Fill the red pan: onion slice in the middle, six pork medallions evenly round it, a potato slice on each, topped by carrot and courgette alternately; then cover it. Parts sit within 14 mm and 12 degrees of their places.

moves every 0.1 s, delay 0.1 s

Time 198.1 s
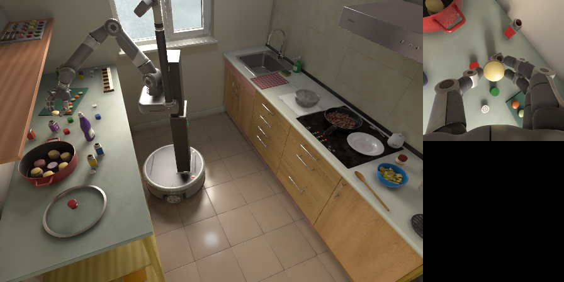C543 R254739571461584463412478543044t500466676i530529677m500534678r470600674e346634653

R515507450496486494500e470522499
R509509448496486495500e466528496
R505510448495486496500e464533492
R501510447494486496500e463537488
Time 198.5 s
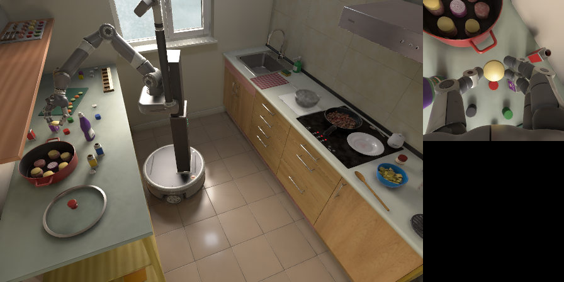C543 R261742548477584451404488523044t500466676i530529677m500534678r470600674e332646651

R496511448494487497500e463541484
R492513448494487498500e465545479
R490512448494487498500e469547473
R489511448494488498500e475548466
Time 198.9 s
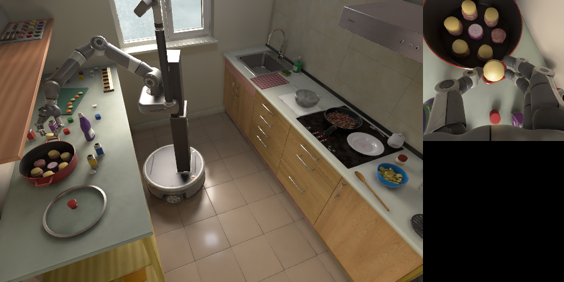C543 R259747525493581442400494503044t500466676i530529677m500534678r470600674e316666641

R489510450495489499500e481546460
R490506456498490500500e490538455
R491502462501492500500e498531451
R492499469503494501500
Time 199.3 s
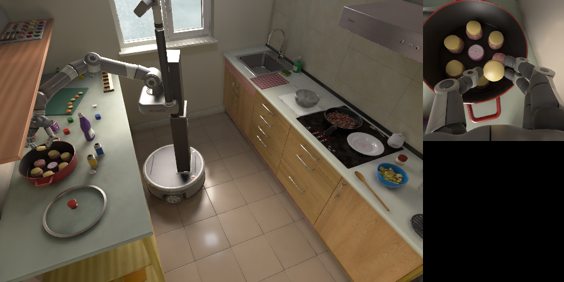C543 R255751506504578438401496488044t500466676i530529677m500534678r470600674e311680626

R492496479506495501500
R493493486507497502500
R496493491506498502500
R498496495504499501500
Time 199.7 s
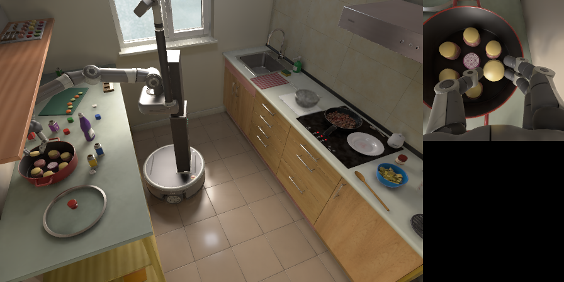C543 R252750495509583445402497480044t500466676i530529677m500534678r470600674e315690604

hold
hold
hold
hold
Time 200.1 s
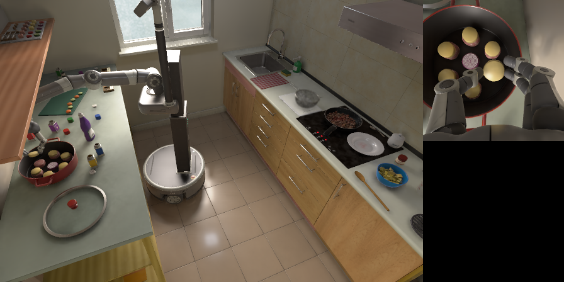C543 R251749494509585448402497478044t500466676i530529677m500534678r470600674e318693598

R500502499503500503500
R500506499507501505500
R502509498510502508500
R502512498513502510500
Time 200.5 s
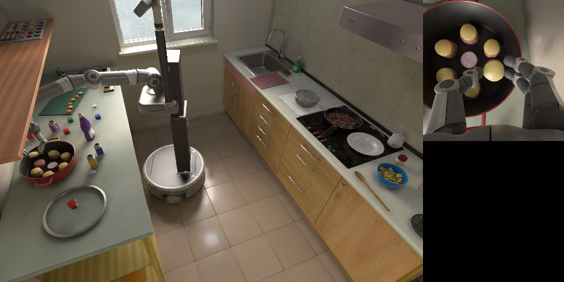C543 R251750494505588452402494479044t500466676i530529677m500534678r470600674e319692595

R502513499515502511500
R501514498514502511500
R501517499510501509500
R500519500507501506500
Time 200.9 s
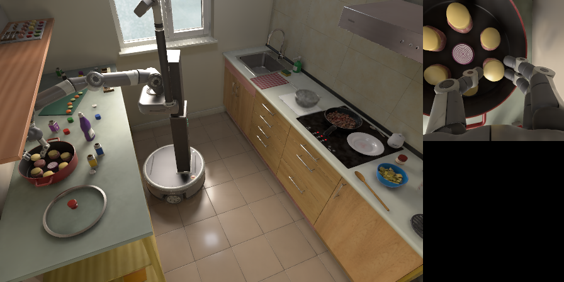C543 R252756494490595471404483479044t500466676i530529677m500534678r470600674e325691587

R500516501
R501513499
R500506501
hold
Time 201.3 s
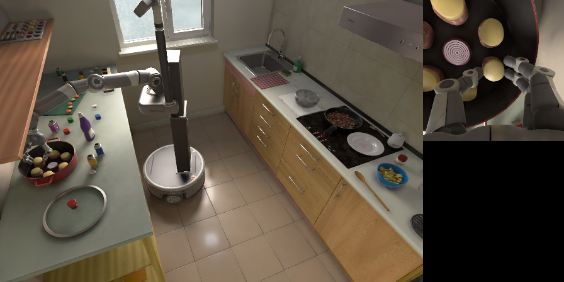C543 R252764494485596477404480479044t500466676i530529677m500534678r470600674e326692585

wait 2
Rm500496499
Rt500501500m500498500
R500500500t500499500i500501500m500501500
Rt500498500i500502500m500502500
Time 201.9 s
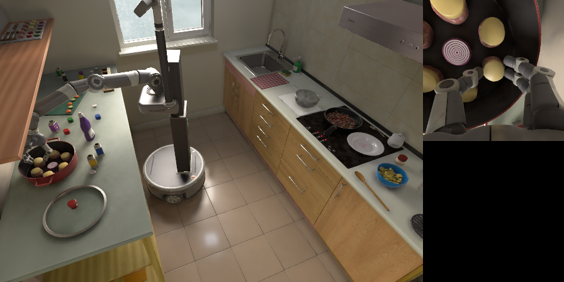C543 R252764494485596477404480479045t500466676i530529677m500534678r470600674e326692585

Rt500496500i500504500m500503500
Rt500496500i500505500m500504500
Rt500496500i500505500m500502500r500508496
Ri500504501r500515491
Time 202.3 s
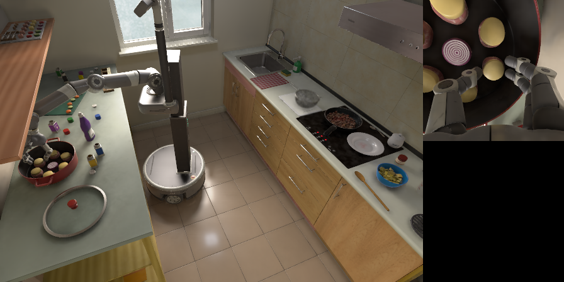C543 R252764494485596477404480479051t500463676i530532677m500537678r470600674e326692585

R500499500i500503501r500516489
R500495501r500514490
R500490502r500511492
R501489505499501497500i500501500r500507494
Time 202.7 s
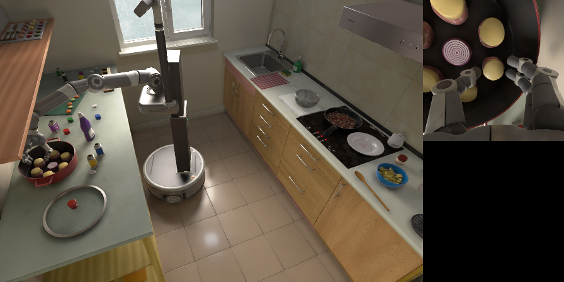C543 R252763494484596477404479479054t500461676i530536678m500538678r470620661e326691586

R501489508497503493500
R501488511495504490500r500503497
R502487514494504488500
R502488517493504486500
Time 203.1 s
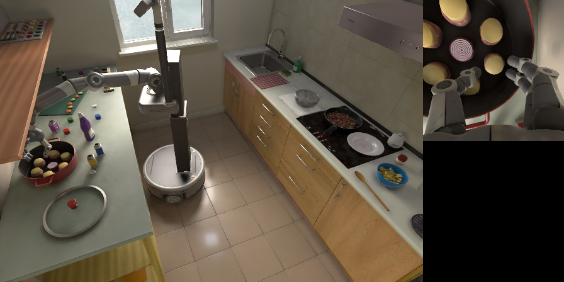C543 R252758497492596473402487483054t500461676i530537678m500538678r470620661e324690589

R501490519493504486500r500505496
R498492519494504487500
R496493517495503490500r500503497
R496495513497502494500
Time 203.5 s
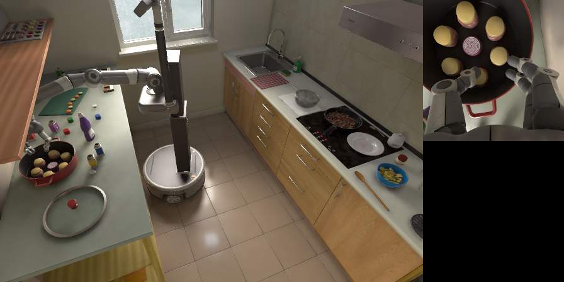C543 R252753504509593464401505490054t500461676i530537678m500538678r470624658e319690597

R497496509498502497500
hold
hold
hold
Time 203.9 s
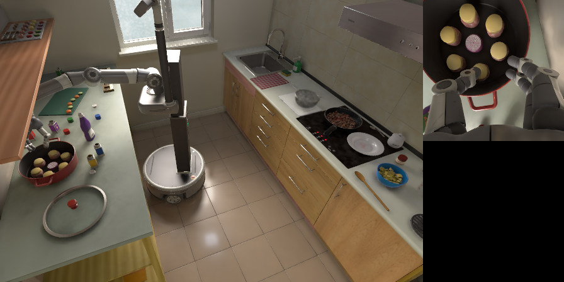C543 R251752508513591460401511493054t500461676i530537678m500538678r470625657e317689601

hold
Ri500501500
Rt500492503i500512502m500507502
Rt500475505i500537502m500524504
